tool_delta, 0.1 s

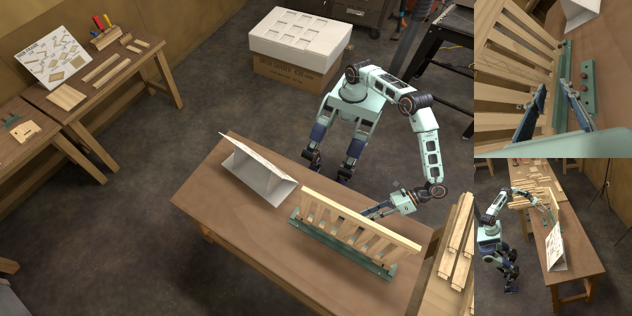R 442 1200 452, -85 51 -16, 17 56 81, 36. Base. Camera 1353, -9 83 55, 99 11 0

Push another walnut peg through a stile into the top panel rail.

R484519499488493480500 B500500500
